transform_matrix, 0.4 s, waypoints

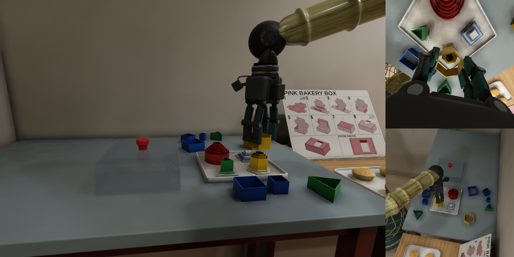R 628 -275 107, 0 -1 -100, 21 -98 1, 54. Camera 234 107 233, 88 -42 -21, -42 -91 1
matrix: 0.978 0.210 -0.002 0.628 0.210 -0.978 -0.007 -0.275 -0.004 0.006 -1.000 0.107; gripper: 0.054

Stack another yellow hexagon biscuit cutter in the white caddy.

matrix: 0.977 0.211 -0.004 0.627 0.211 -0.977 -0.008 -0.276 -0.006 0.007 -1.000 0.096; gripper: 0.051
